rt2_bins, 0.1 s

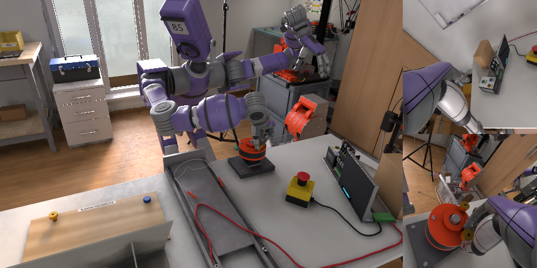R 494 80 136, 0 1 -100, -52 85 1, 22, tips 15 28 125, 24 65 125, 7 65 125, -10 40 66. L 380 372 335, 0 0 -100, -94 -34 0, 96, tips 15 12 123, 21 -106 124, 4 -106 125, -13 -107 122. Base. Camera 1212 -469 688, -79 35 -50, 41 91 -1

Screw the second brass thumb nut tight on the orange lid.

0 128 128 128 127 127 89 207 128 126 128 128 130 128 128 128 128 128 128 128 128 128 128 128 128 128 0 128 128 128 128 128 128 128 128 128 128 128 128 128 128 128
